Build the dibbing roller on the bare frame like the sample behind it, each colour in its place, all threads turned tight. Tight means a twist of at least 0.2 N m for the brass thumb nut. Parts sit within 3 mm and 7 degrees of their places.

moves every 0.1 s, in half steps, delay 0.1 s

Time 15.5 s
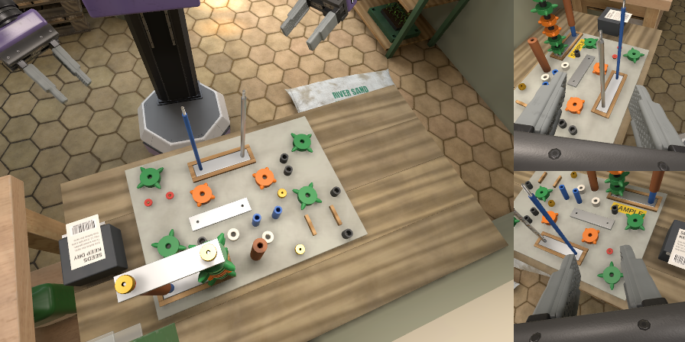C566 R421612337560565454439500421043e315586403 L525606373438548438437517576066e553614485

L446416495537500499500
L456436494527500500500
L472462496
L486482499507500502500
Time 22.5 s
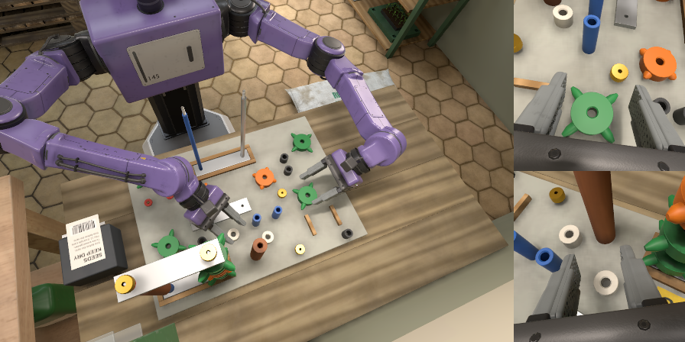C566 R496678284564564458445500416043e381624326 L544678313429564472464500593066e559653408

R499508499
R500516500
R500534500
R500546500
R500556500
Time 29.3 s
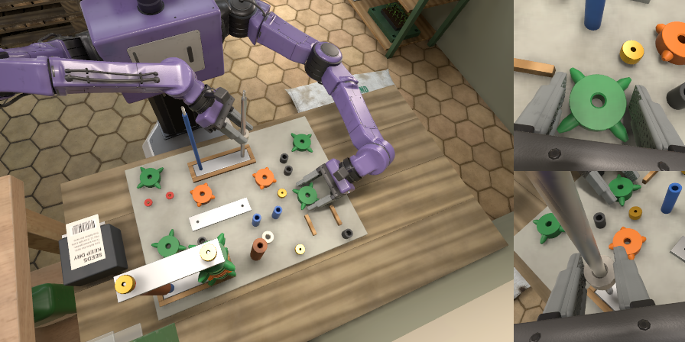C566 R502664345572564474467500406031e384602339 L544692313429564472464500593066e559659409

R499624501
R499602501
R500580503
R499554501
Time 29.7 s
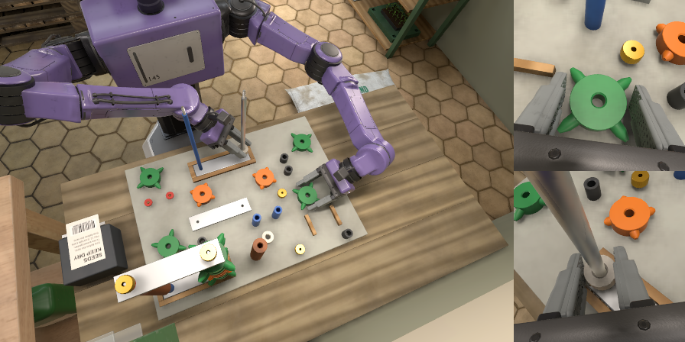C566 R502684345572565475467500406031e391611333 L544692313429564472464500593066e559659409

R500532500
R500516500
hold
hold
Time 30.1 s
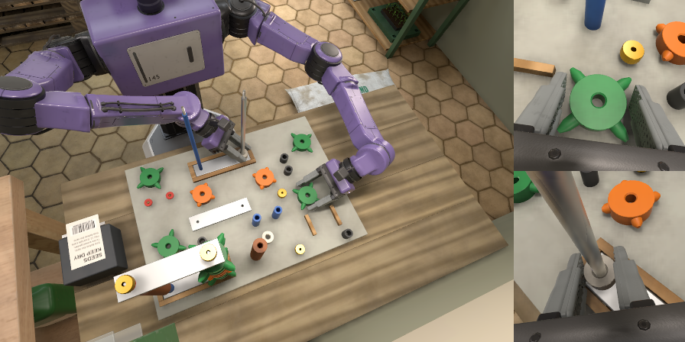C566 R502689345572564474467500406031e393615331 L544692313429564472464500593066e559659409

hold
R500502500500500500512 L500500500501500501460
R497500500 L500500500501500501460
R491490502 L500500500500500500460
R483474505e480476511 L500498500500500500490
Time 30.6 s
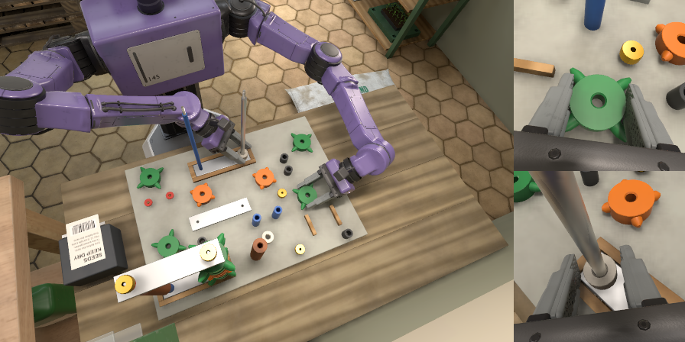C566 R502690345572564474467500406043e394615331 L544692313428564473464500593052e559659409

R471446510500502500500 L500488500500500500490
R463420513 L499470501500500500490
R464392514500506500500 L490442507
R467372511500508500500 L480414513
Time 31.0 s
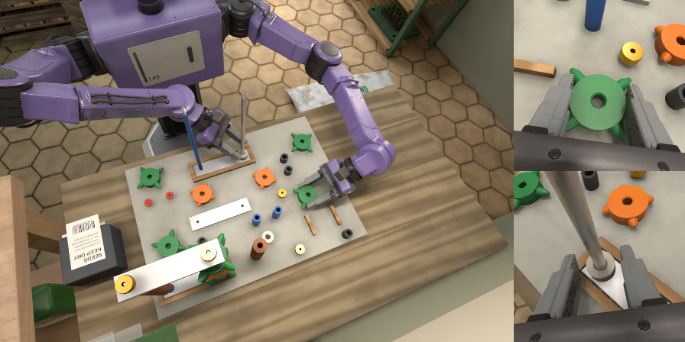C566 R498683346572564474466500406043e388610333 L544690313428564473464500593052e559658409

R476360509500510500500 L467392520
R480356508500512500500 L458378528500502500500
R486356505501512501500 L449374533
R487356504501512501500 L446372536e509466516
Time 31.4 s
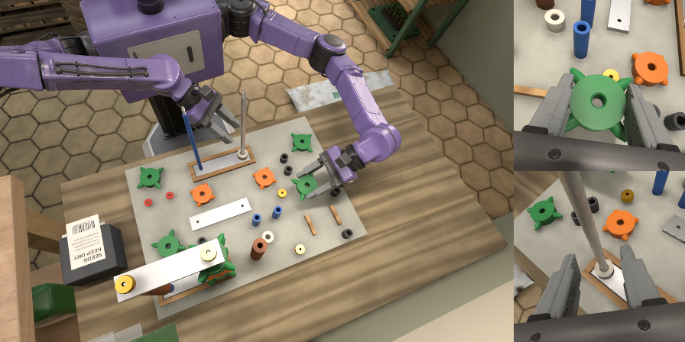C566 R493661347571564470461500408043e378600341 L539675316429564472464500593052e561653412

R489354502500514500500 L443372536500502500500
R487356498500514500500 L443372536
R484360482500516500500 L442372537
R479370460500518500500 L442374537500502500500
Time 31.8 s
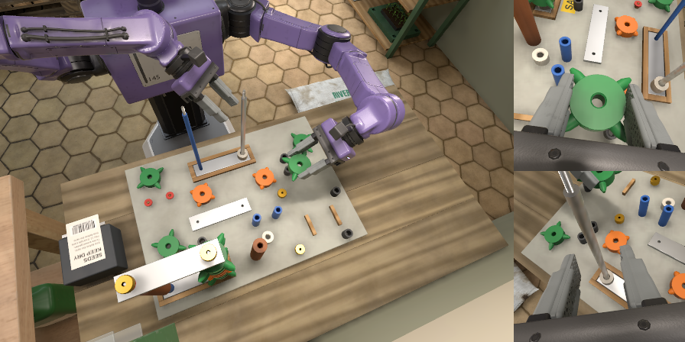C566 R491637348568564465454500411043e372595348 L530653321429565473465500594052e562647415

R473392430500522500500 L442374537
R468420401500524500500 L442376537
R465456377500526500500 L438378539501502501500
R464484364500524500500 L435380541
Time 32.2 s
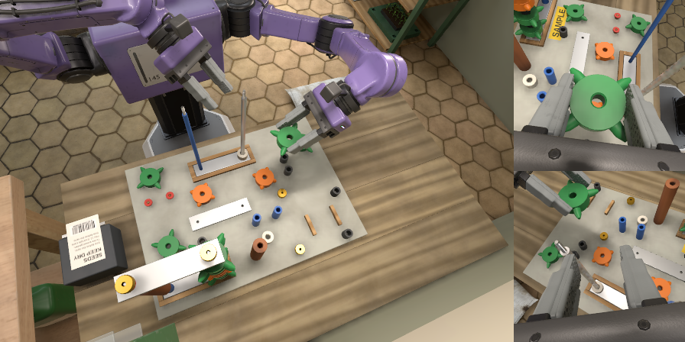C566 R487618338563565457444500417043e370593352 L521632328429565474465500594052e561639415

R463510360500524500500 L427390548
R464526359499522499500 L421406554
R466536363499522499500e492520477 L420438558499500501500
R468548366499522499500 L424472557
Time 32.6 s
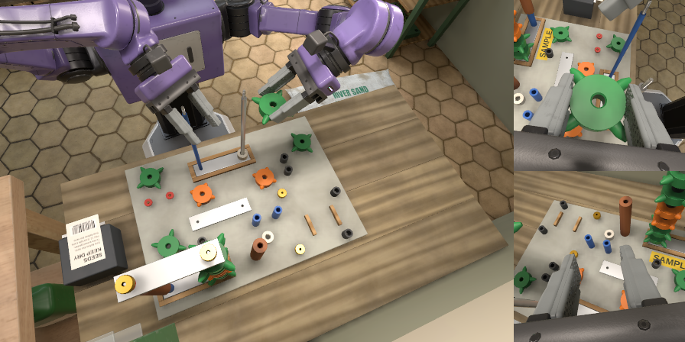C566 R481617316557565450433500425043e367596348 L509614335428565474466499594052e559631414

R471560372500524500500 L440498547499498501500
R474578380499526501500 L458510537e511522509
R479596394499526501500 L475510520e507516505
R482612413499528501500 L490506510
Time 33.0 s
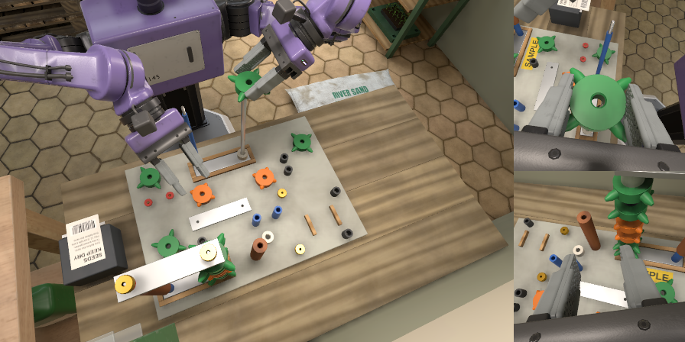C566 R476626294550565442424501435043e367600344 L498611343428564473465500594052e561631417

R488626434500528500500
R493634454500528500500
R498640472500526500500
R502640485500526500500 L500500500
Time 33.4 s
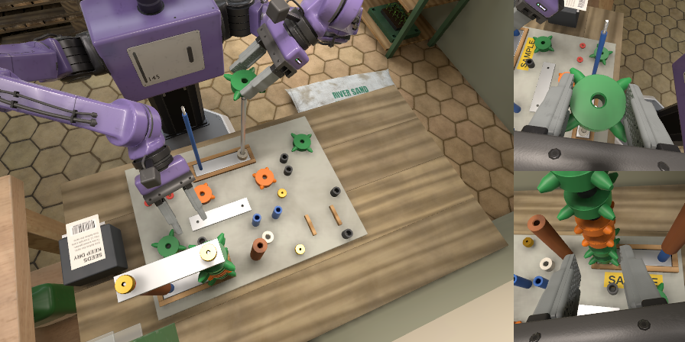C566 R474646281540565435415500448043e371603339 L497611345428564473465500594052e561632417

R503634492499524499500
R504624496497522500500
R503596497499516501500
R501566499500510500500
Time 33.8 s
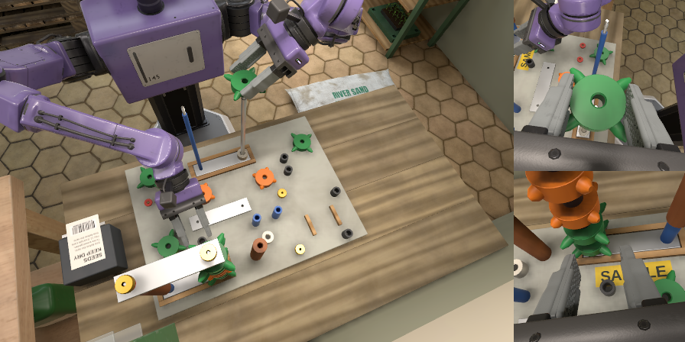C566 R474669279531565430408500460043e380607335 L497611345428564473465500594052e561632417

R500534500500506500500
R499516501
hold
hold
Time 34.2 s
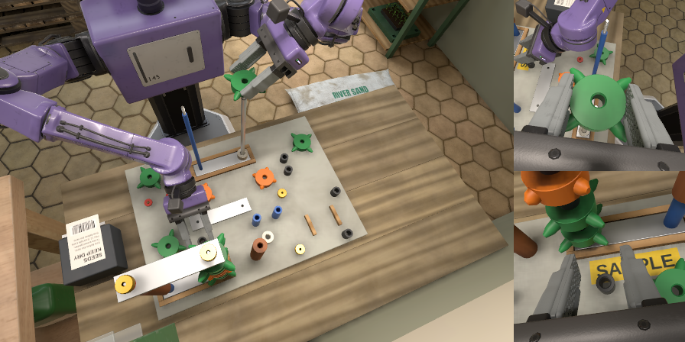C566 R475677278527564428406500465043e384610333 L497611345428564473465500594052e561632417

hold
R500506500500500500492 L500512500
R500516500 L499522501
R500532500 L500534503
R501546501 L501536501
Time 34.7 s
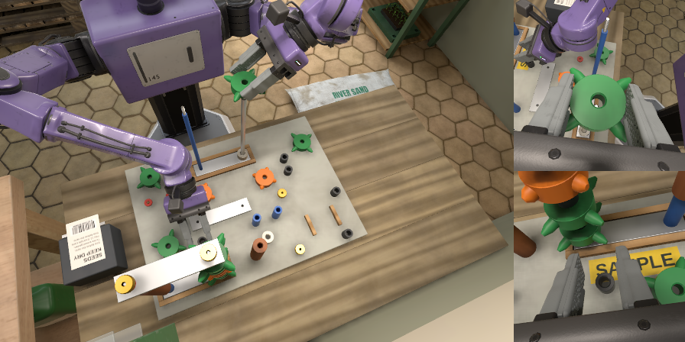C566 R475678278527564428406500465035e384610333 L497613345428564473465500594052e561633417

R501556501 L501536501
R501558501 L500532500
R500548500 L499528501501500499500
R500534500 L500526500
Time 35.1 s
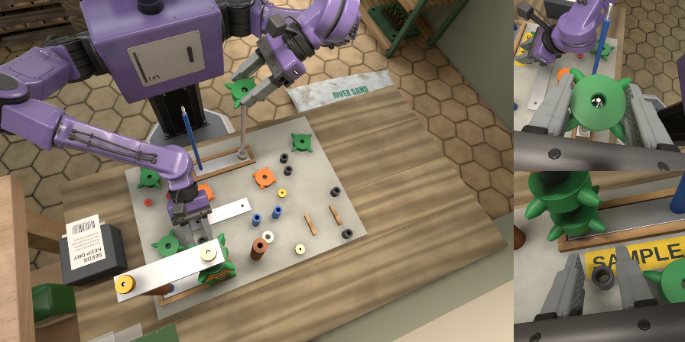C566 R475687278527564428406500465035e386613331 L497619345428564473465500594052e563637419

L500532500
R499508501 L500546500
L500570500
L500592500
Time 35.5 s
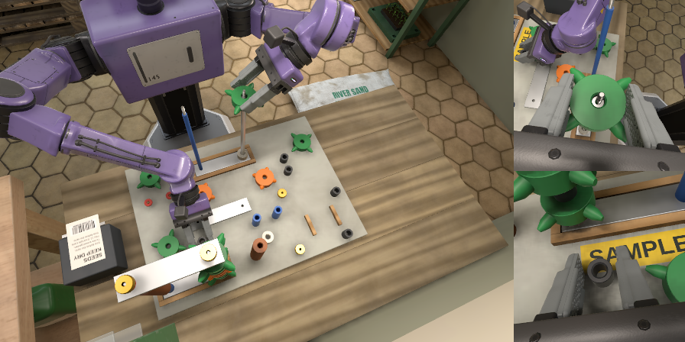C566 R475691278527564428406500465035e387615330 L497624345428564473465500594052e564639421

L500614500
L501626501
L500634503
L501634501
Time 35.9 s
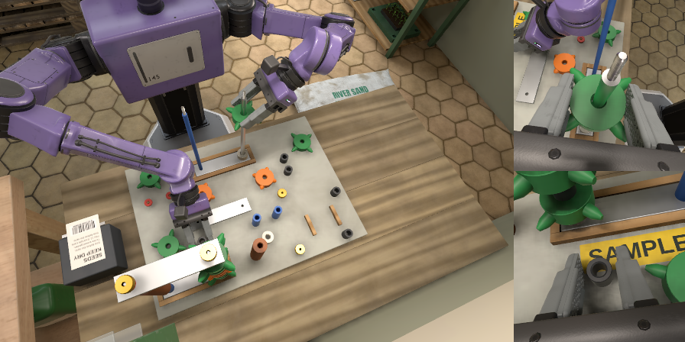C566 R475691278527564428406500465035e387615330 L497641345428564473465500594052e566647426

L501636501
L500634500e504544534
L499626501e502544528
L500614500
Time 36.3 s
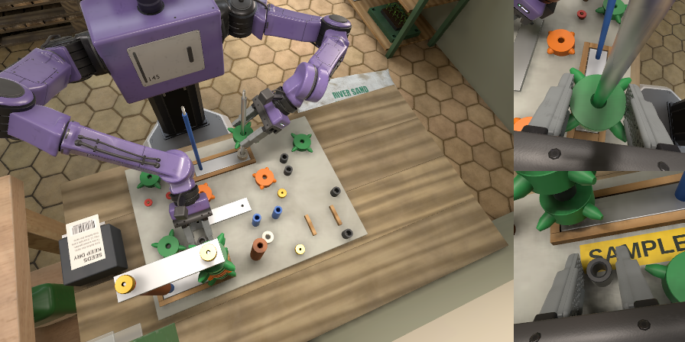C566 R475691278527564428406500465035e387615330 L497664345428564473465500594052e568654433

L501592501
L501572501
L501548501
L500530500
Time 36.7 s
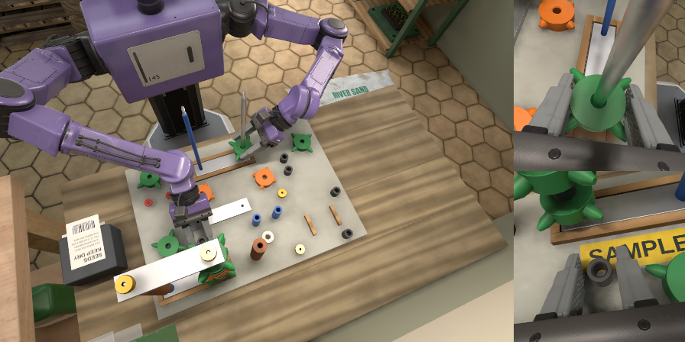C566 R475691278527564428406500465035e387615330 L497681345428564473465500594052e568659436

hold
hold
hold
R500500500500500500465 L500500500500500500514
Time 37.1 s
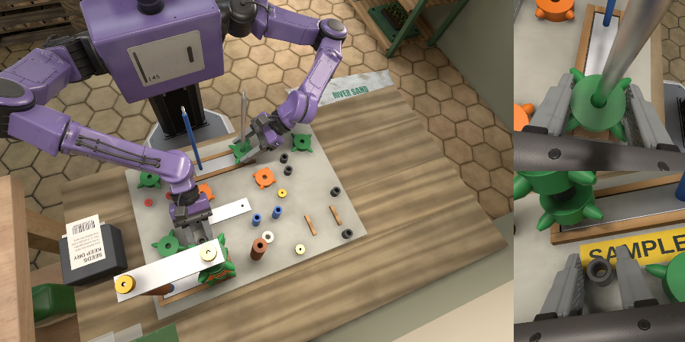C566 R475691278527564428406500465035e387615330 L497685345428564473465500594052e568660437

hold
L506492503
R500498500 L514482506
R500488500 L529464511
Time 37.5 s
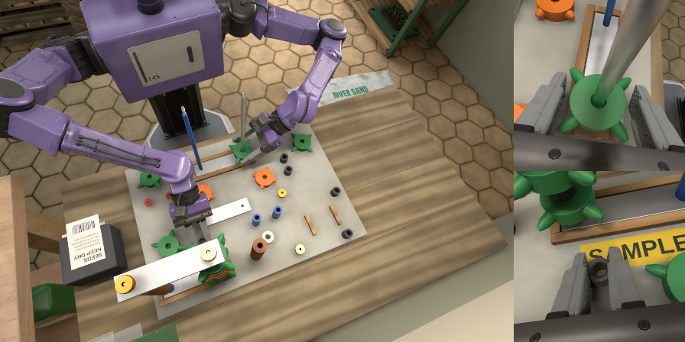C566 R475691278527564428406500465022e387615330 L497685345428564473465500594066e568660437

R499470501 L546452515500504500500
R494438503501498499500 L571450521500510500500
R490408507501496499500 L592460526500518500500
R481382509500490500500 L609478530500526500500
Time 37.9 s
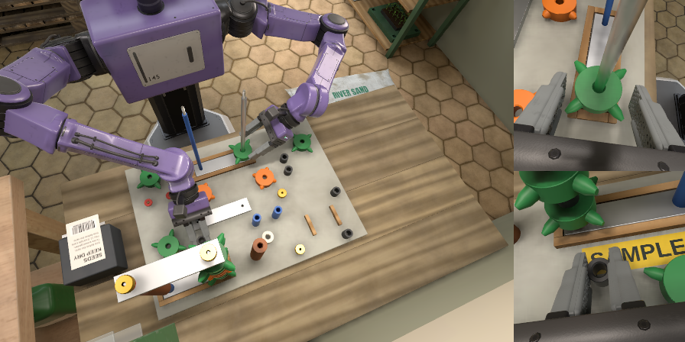C566 R474687279527564428406500465022e386614331 L504678347428564474467500594066e568657440

R475368515500488500500 L618494530500532500500
R476362525500484500500e430454543 L622504532500534500500
R483362535500480500500e435458544 L620508533500534500500
R498366551500474500500 L612512533500532500500
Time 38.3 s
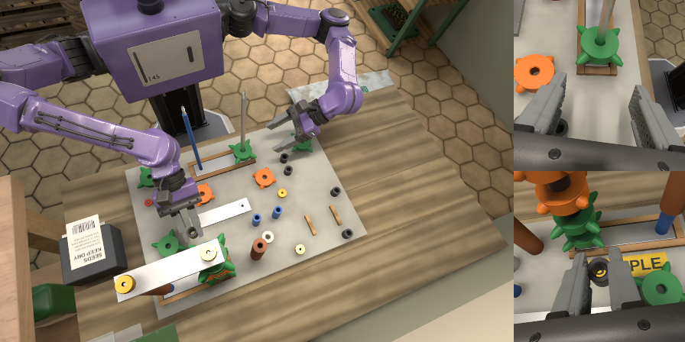C566 R471667281532564430409500459022e375606336 L522676352425564486482500598066e568655442

R512370563500468500500 L599512531501530501500
R525376575500464500500 L574510524503524500500
R534382583500462500500 L550508516501516499500
R540390591500462500500 L527504508501510499500
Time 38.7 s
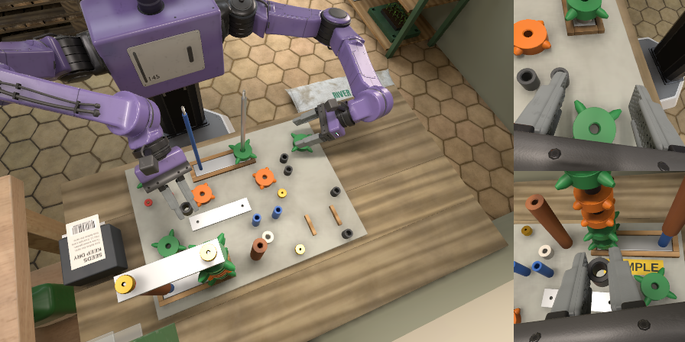C566 R472645290543564436417500444022e367601342 L540677357423564499499500600066e568654440

R546394597500460500500 L513502505
R550398598500458500500
R553400601500458500500
R555406604501458499500
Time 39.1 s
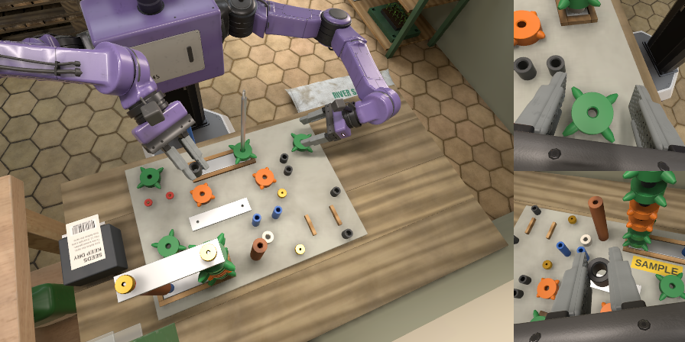C566 R479627306556564447431500427022e365598346 L543678358423564502503500600066e568653439

R559414608501460499500
R565428614501460499500
R568444617500462500500
R569472613500468500500
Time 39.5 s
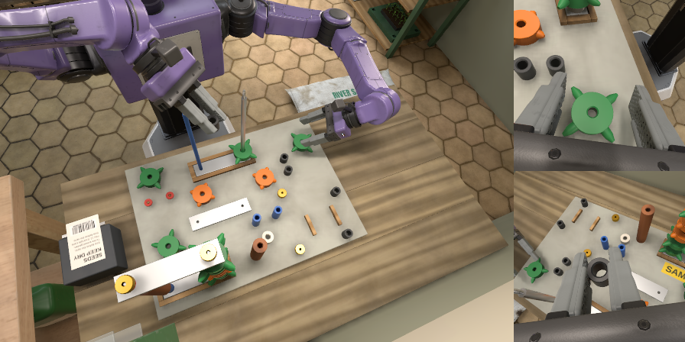C566 R488612324566565462450500413022e370595347 L543678358423564503503500600066e568653439

R567496604500474500500
R554514579501482499500
R539518554
R520514528
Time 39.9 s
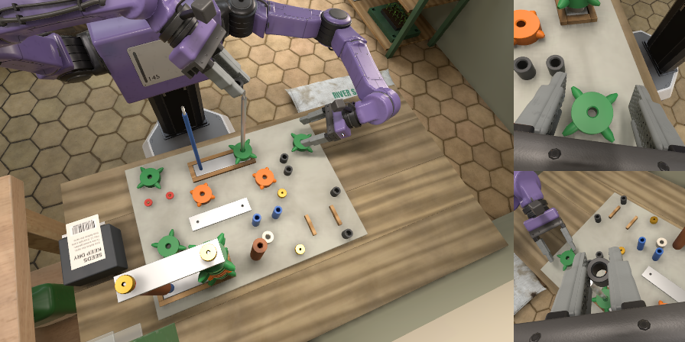C566 R500609341571565473465500406022e379593349 L543678358423564503503500600066e568653439

R508506512500498500500
hold
hold
hold
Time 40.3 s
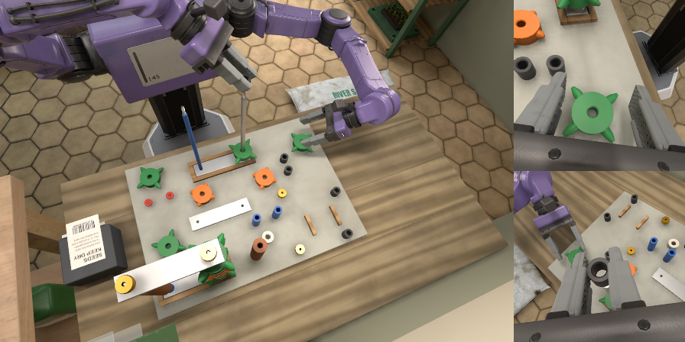C566 R502611345572565475467500406022e381593349 L543678358423564503503500600066e568653439

R499512501 L500508500
R499524501 L500516500
R499536501 L499532501
R499538499 L499546501
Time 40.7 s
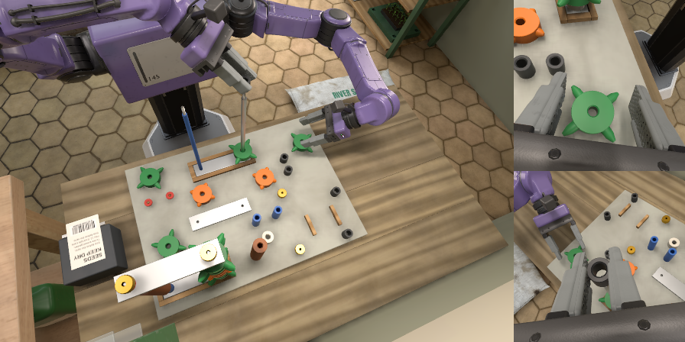C566 R502613345572565475467500406022e381593348 L543679358423564502503500600066e568653439

R500538500 L499558501
R500534500 L500558500e498520504
R500530500 L500550500e499518501
R500528500 L500534500e499516501
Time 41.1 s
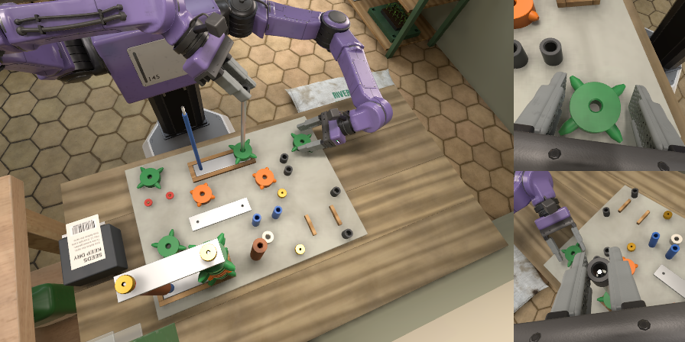C566 R502619345572565475467500406022e380594347 L543688358423564503503500600066e568655439

R500538500 L500518500
R500556500e496504496 L500508500
R500586500
R500610500
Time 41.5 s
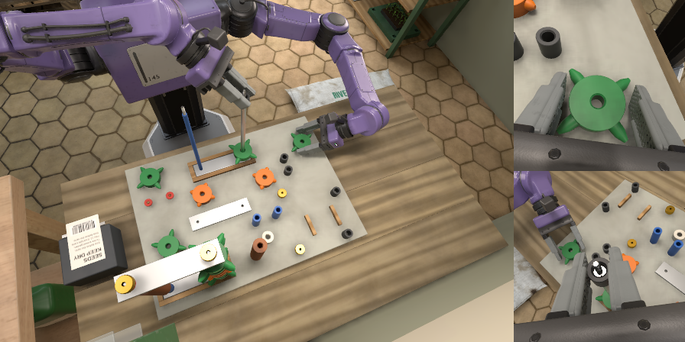C566 R502626345572565475467500406022e380595346 L543692358423564502503500600066e568657439

R499628501
R499638501
R499642501
R499644501
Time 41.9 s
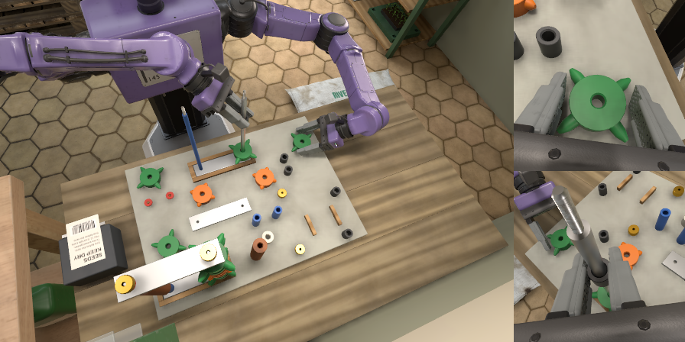C566 R502647345572564475467500406022e381597344 L543692358423564503503500600066e568657439

R499638501
R499628501
R499606501
R499584501
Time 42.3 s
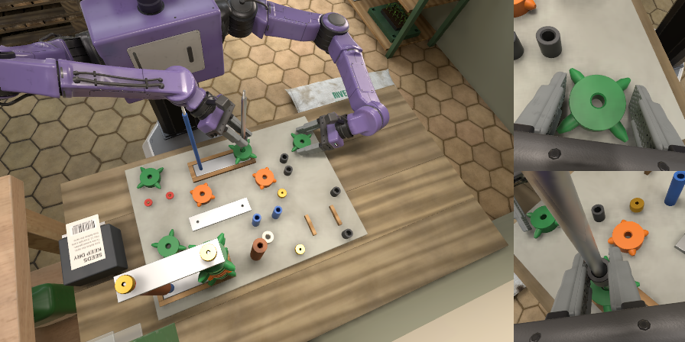C566 R502670345572565475467500406022e386602339 L543692358423564502503500600066e568657439

R500556500
R499534501
R499518501
R500506500
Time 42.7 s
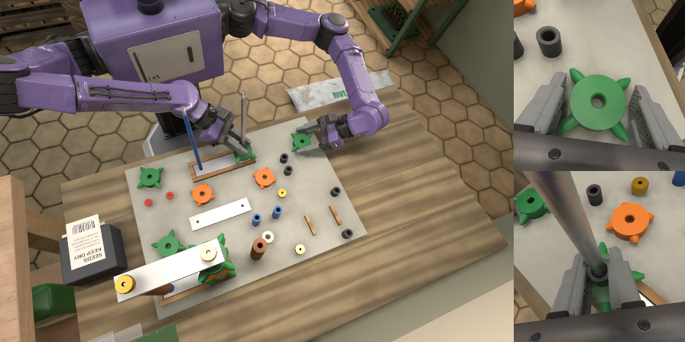C566 R502679345572565475467500406021e390607336 L543692358423564503503500600066e568657439

hold
R500502500500500500500
hold
hold
hold
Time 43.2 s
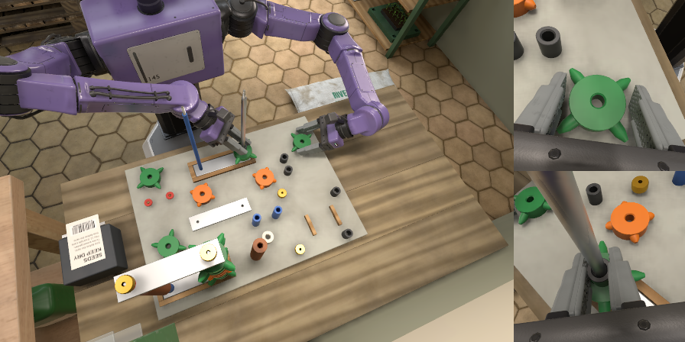C566 R502680345572564475467500406021e391607335 L543692358423564502503500600066e568657439

R500502500500500500512 L500500500500500500460
R499498501 L500500500500500500460
R493490501 L500500500500500500460
R483474505 L500498500500500500490
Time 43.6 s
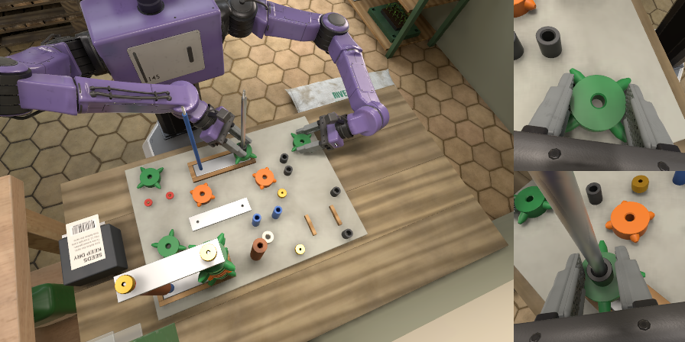C566 R502680345572564475467500406033e391607335 L543692358423564503503500600052e568657439

R468448510e455466522 L500488500500500500490
R458420514500498500500 L497472500500500500490
R455392517500496500500 L490442498500498500500
R457374515 L482414495499494499500
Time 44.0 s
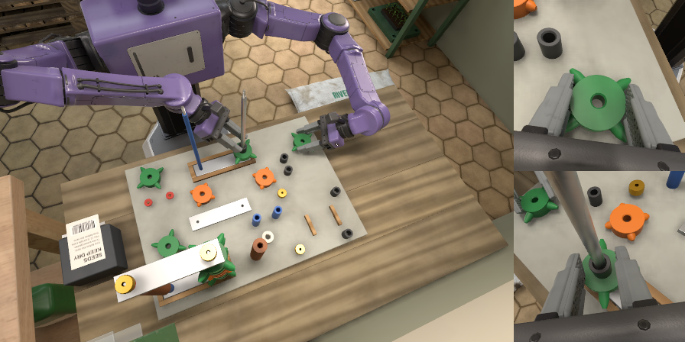C566 R498673346572564475467500406033e385603338 L543690358423564503503499600052e568657439

R461364514500494500500 L471390492499490499500
R466360513500492500500 L459378489499488501500
R470358509501492501500 L452372487500486503500
R473358503501492501500 L448370485500484503500
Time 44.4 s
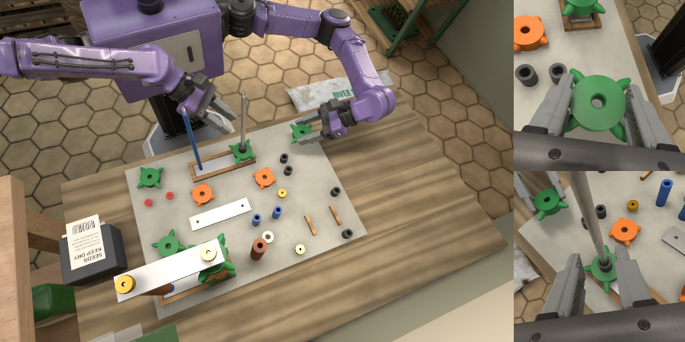C566 R491652348573564477470500405033e371598344 L539674357424565499498500600052e568653440

R478360488 L448370485500484500500
R483366470 L447372484500484500500e497478473
R494386440500500500500 L447372484500484500500
R505410411501504499500 L447372484500482500500
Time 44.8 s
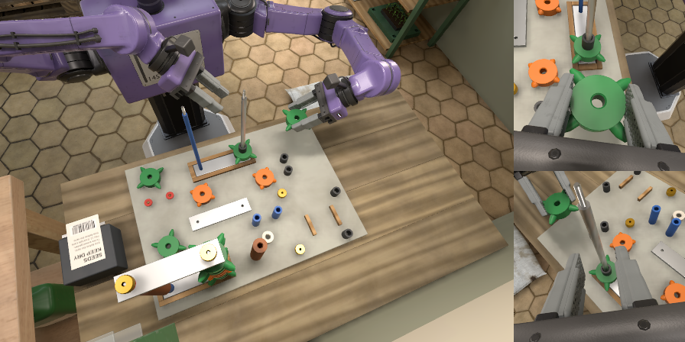C566 R487628347573565479473500404033e364598347 L530653355424565492489500599052e568648437

R517444383500508500500 L447372484499482501500
R525472368500512500500 L444372484499482501500
R531500362499514499500 L441374484499484501500
R535522364499514499500 L436378481499484501500
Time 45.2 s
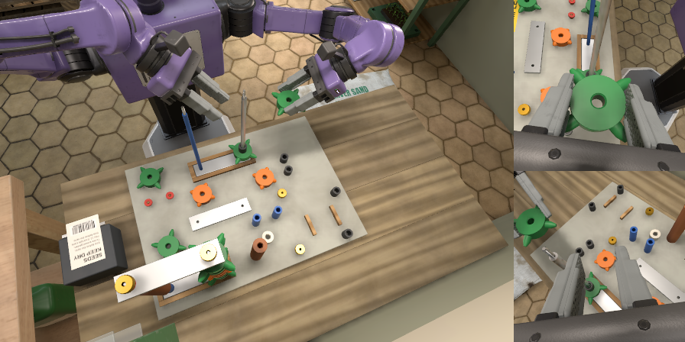C566 R489617330573565477470500405033e367599344 L521632352425565484479500598052e567643430

R540546370499514499500 L426390479500482500500
R543568381499514499500 L419408477500482500500
R545590398499514499500 L416442477500486500500
R546606417499512499500 L419476477499490501500e483496461
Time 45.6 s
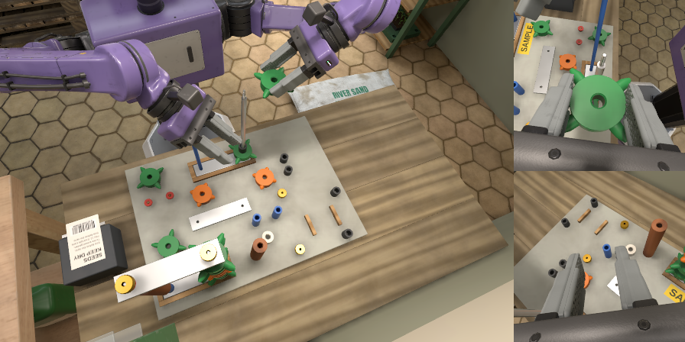C566 R495622309571565472463501407033e375603339 L510613348428565477470500595052e563634421

R546620438500510500500 L434504482500494503500
R546630455500508500500e546530476 L452514487500496503500
R543636473 L473512492
R540636485499504499500
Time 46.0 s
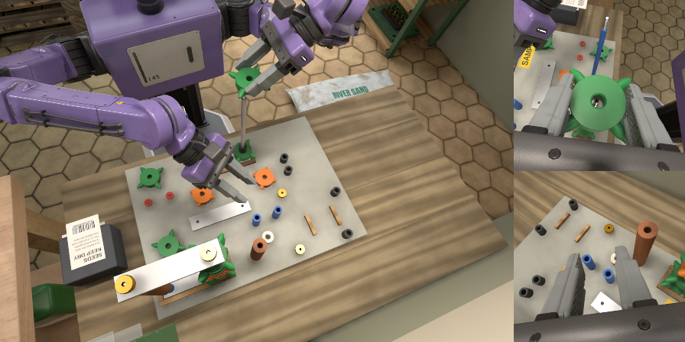C566 R503640296569565468457501410033e383608334 L498611345428564474465500594052e561633415

R537632490499504499500
R534620493499504499500 L499500501
R527594494
R517566498500502500500
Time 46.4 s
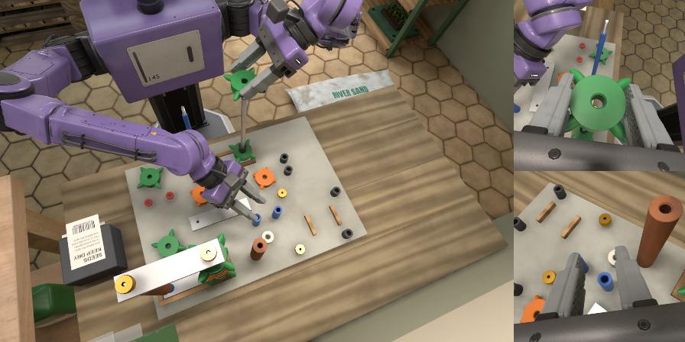C566 R509662294568564466455500411033e391614331 L497611345428564473465500594052e561634415

R508534500
R503516500
hold
hold
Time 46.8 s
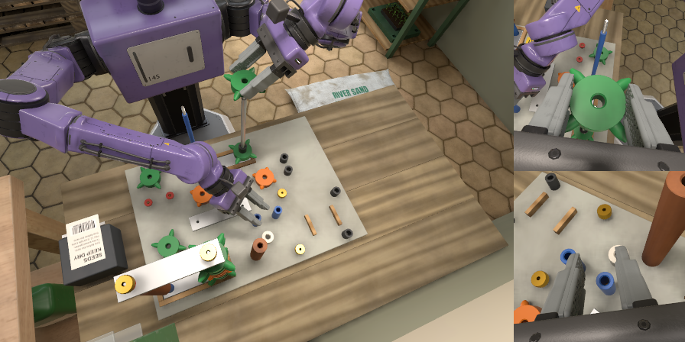C566 R512671293568564465454500411033e394616330 L497611345428564473465500594052e561634415

hold
R500506500 L500510500
R499516501 L499524501
R499532501 L500534500
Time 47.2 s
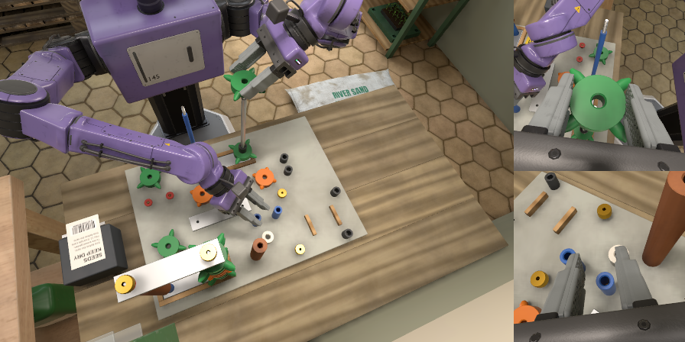C566 R512671293568564465454500411033e394616330 L497612345428564473465500594052e561634415

R499546501 L500538500
R500556500 L500536500
R500556500 L500532500
R500548500 L500526500
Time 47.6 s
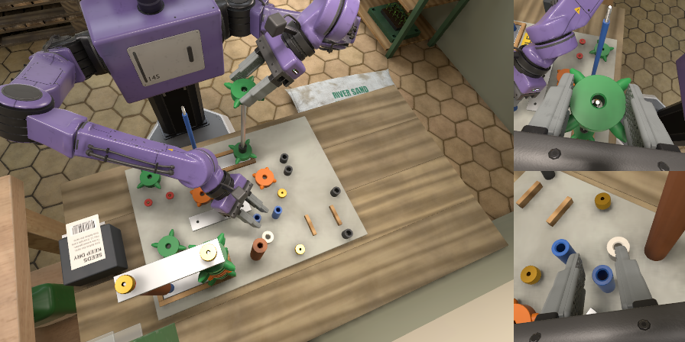C566 R512679293568565465454500411033e395619329 L496618345428564473465500594052e562638417

R500532500 L501524501
R500518500 L500534500
L500548500
L500572500
